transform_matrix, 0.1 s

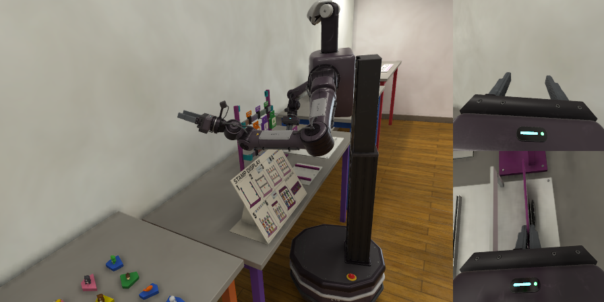R 311 -480 56, 16 55 -82, 96 -28 0, 4. L 604 415 483, 92 14 37, 22 -96 -17, 74. Base. Camera 51 1469 800, 32 -86 -39, -95 -30 -11
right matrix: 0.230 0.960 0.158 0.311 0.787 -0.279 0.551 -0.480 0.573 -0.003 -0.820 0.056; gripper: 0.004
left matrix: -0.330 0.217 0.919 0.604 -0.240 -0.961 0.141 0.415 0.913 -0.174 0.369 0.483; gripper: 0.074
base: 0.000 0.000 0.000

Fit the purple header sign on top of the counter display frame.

right matrix: 0.230 0.960 0.157 0.311 0.787 -0.279 0.551 -0.480 0.573 -0.003 -0.820 0.063; gripper: 0.000
left matrix: -0.330 0.217 0.919 0.604 -0.240 -0.960 0.141 0.415 0.913 -0.174 0.369 0.483
